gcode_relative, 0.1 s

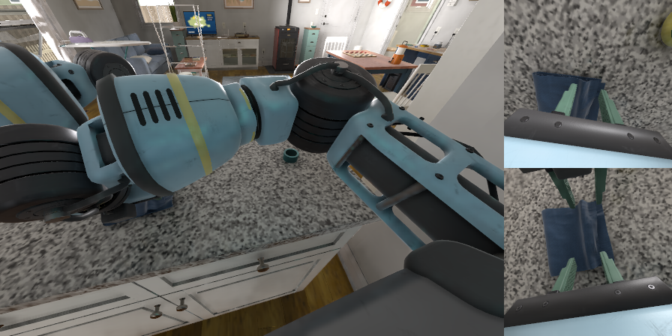R 488 124 962, 52 2 -85, 4 -100 0, 44. L 609 111 961, 0 0 -100, -7 -100 0, 42. Camera 212 -26 1253, 69 -23 -69, -32 -95 0

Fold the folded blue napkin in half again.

T1 G91 G1 X0.3 Y-0.1 Z2.2
T2 G91 G1 X0.1 Y0.6 Z2.9
